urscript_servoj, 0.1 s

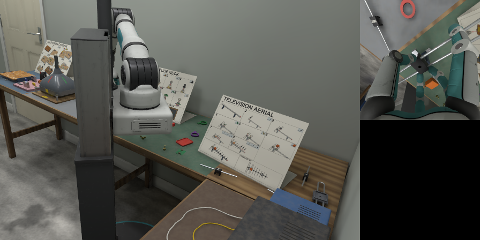R joints -100 59 64 0 57 148, -59 679 139, 0 0 -100, 67 -74 0, 39, tips 0 -26 146, 89 -29 145, 16 23 146, -16 23 146, -91 -29 145. Torso joints 697. Base. Camera -28 -948 676, 23 89 -40, 97 -22 7
servoj([-1.7445, 1.0215, 1.1103, -0.0034, 1.0032, 2.5825])
rq_move(192)
set_thumb([0.000, -0.026, 0.146])
set_index([0.089, -0.029, 0.145])
set_middle([0.016, 0.023, 0.146])
set_ring([-0.016, 0.023, 0.146])
set_little([-0.091, -0.029, 0.145])
set_torso([0.697])
set_base([0.000, 0.000, 0.0000])

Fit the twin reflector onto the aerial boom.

servoj([-1.7449, 1.0210, 1.1169, -0.0035, 0.9973, 2.5830])
rq_move(216)
set_thumb([0.000, -0.009, 0.139])
set_middle([0.007, 0.011, 0.139])
set_ring([-0.008, 0.011, 0.140])
